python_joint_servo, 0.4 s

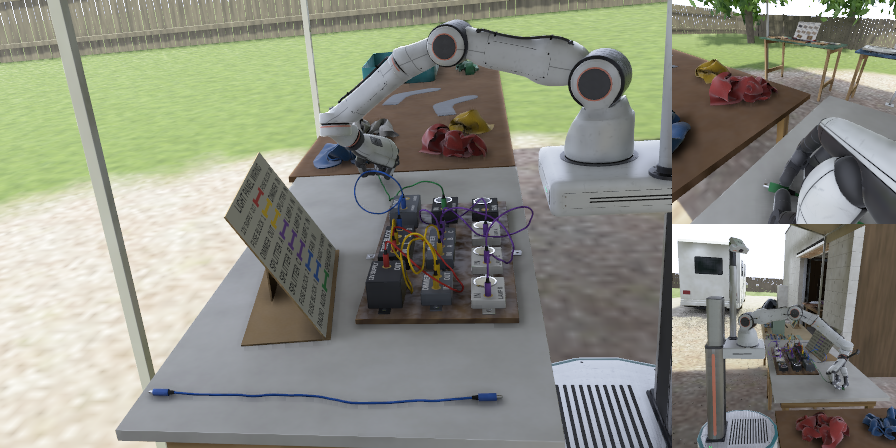R joints 21 69 57 -72 91 144, 638 -428 19, 16 -47 -86, -95 -32 0, 0, tips 24 51 155, 26 78 157, 10 63 89, -14 59 80, -31 59 73. Torso joints 586. Base. Camera 337 1661 687, 20 -91 -36, -98 -17 -11
arm.servo_j([0.359, 1.210, 0.986, -1.259, 1.592, 2.519])
arm.gripper.move(0.000)
arm.move_thumb(0.024, 0.051, 0.155)
arm.move_index(0.026, 0.078, 0.157)
arm.move_middle(0.010, 0.063, 0.089)
arm.move_ring(-0.014, 0.059, 0.080)
arm.move_little(-0.031, 0.059, 0.073)
torso.move(0.586)
base.move(0.000, 0.000, 0.000)

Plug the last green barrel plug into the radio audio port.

arm.servo_j([0.354, 1.180, 1.012, -1.260, 1.602, 2.515])
arm.move_thumb(0.025, 0.056, 0.153)
arm.move_index(0.026, 0.073, 0.155)
arm.move_middle(0.010, 0.064, 0.088)
arm.move_ring(-0.014, 0.061, 0.079)
arm.move_little(-0.031, 0.060, 0.072)
